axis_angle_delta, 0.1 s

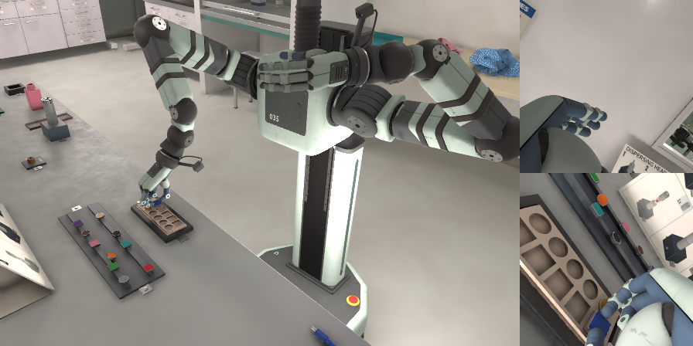R 453 -175 23, -1 -9 -100, 100 -9 0, 8, tips 15 24 91, 15 52 92, 6 37 57, -8 35 51. L 420 214 479, 37 -93 -4, -93 -37 -2, 81, tips 13 10 103, 18 -89 104, 3 -89 105, -11 -90 102. Base. Camera 926 651 670, -63 -58 -52, -68 73 0

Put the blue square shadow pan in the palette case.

right position: 0.0 0.2 -0.1; rotation: 0.99 -0.11 0.08 6.5; gripper: 0.5; thumb: 0.0 0.2 -0.2; index: 0.1 -0.4 -0.2; middle: 0.0 0.0 0.0; ring: 0.0 0.0 0.0
left position: 0.0 0.0 0.0; rotation: 0.72 -0.63 0.28 0.1
